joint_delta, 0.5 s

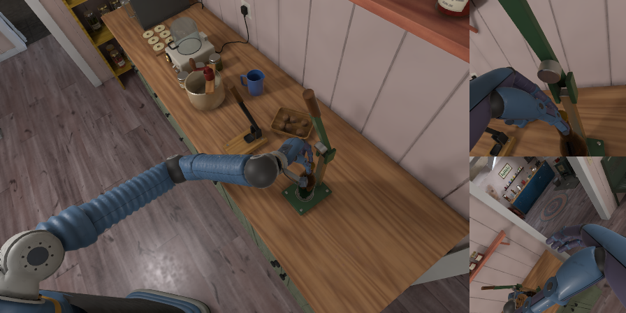R joints 92 31 -23 101 81 -88 114, 629 -107 785, 4 98 -18, 94 -10 -32, 116, tips 15 -27 139, 23 111 142, 6 111 142, -11 111 137. L joints 35 53 -5 108 7 -101 81, 723 674 259, 47 16 -87, -16 -95 -27, 14, tips 16 -14 144, 15 -51 143, 7 -36 73, -9 -34 63. Torso joints 405. Camera 679 240 1036, -22 47 -85, 97 19 -14

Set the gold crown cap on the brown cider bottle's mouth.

L500500500500500500500503t501503500i500497500m500501499r500500500
